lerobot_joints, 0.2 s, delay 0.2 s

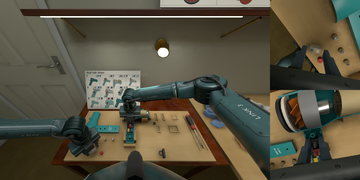R joints 87 7 -108 85 -91 71 79, 433 28 796, 0 0 -100, 0 -100 0, 19. L joints 77 61 -109 133 -116 74 -56, 290 217 776, 0 0 -100, 73 -69 0, 40. Torso joints 347. Base. Head 0 38. Camera 116 0 1288, 79 0 -61, 0 -100 0
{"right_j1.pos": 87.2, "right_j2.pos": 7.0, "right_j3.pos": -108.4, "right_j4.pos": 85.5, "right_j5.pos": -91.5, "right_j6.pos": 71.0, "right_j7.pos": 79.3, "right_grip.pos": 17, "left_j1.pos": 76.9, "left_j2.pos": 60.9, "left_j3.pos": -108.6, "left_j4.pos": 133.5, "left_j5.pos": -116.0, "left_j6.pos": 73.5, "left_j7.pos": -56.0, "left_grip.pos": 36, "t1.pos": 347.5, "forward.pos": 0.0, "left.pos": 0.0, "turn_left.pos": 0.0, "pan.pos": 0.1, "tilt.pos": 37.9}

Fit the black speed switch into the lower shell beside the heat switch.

{"right_j1.pos": 87.2, "right_j2.pos": 7.0, "right_j3.pos": -108.4, "right_j4.pos": 85.4, "right_j5.pos": -91.5, "right_j6.pos": 70.9, "right_j7.pos": 79.3, "right_grip.pos": 0, "left_j1.pos": 75.4, "left_j2.pos": 60.3, "left_j3.pos": -109.3, "left_j4.pos": 132.3, "left_j5.pos": -117.9, "left_j6.pos": 72.4, "left_j7.pos": -55.8, "left_grip.pos": 36, "t1.pos": 347.4, "forward.pos": 0.0, "left.pos": 0.0, "turn_left.pos": 0.0, "pan.pos": 0.1, "tilt.pos": 37.9}
